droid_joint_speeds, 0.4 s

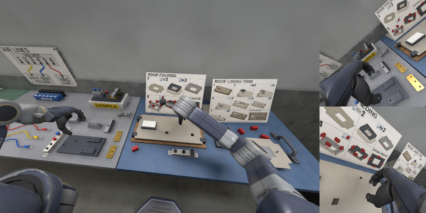R joints 16 60 -66 97 21 -109 74, 519 -69 121, 0 0 -100, 93 -36 0, 28, tips 15 26 125, 24 69 126, 6 69 126, -10 40 66, -21 39 60. L joints 103 70 -61 115 79 -87 3, 362 428 200, 0 0 -100, -100 0 0, 61, tips 15 -9 124, 24 -84 125, 7 -84 125, -10 -41 66, -21 -39 59. Torso joints 592. Base. Head 7 43. Camera 115 12 597, 72 9 -68, 12 -99 0

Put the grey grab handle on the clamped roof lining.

[0.61, -0.12, -0.01, 0.24, -0.07, -0.09, -0.06, 0.69, 0.000, 0.000, 0.000, 0.000, 0.000, 0.000, 0.000, 0.000, 0.000, 0.000, 0.000, 0.000, 0.000, 0.000, 0.000, 0.00, 0.00, 0.00, 0.00, 0.00, 0.00, 0.00, 0.37, 0.000, 0.000, 0.000, 0.000, 0.000, 0.000, 0.000, 0.000, 0.000, 0.000, 0.000, 0.000, 0.000, 0.000, 0.000, 0.000, 0.000, 0.000, 0.000, 0.00, 0.00]
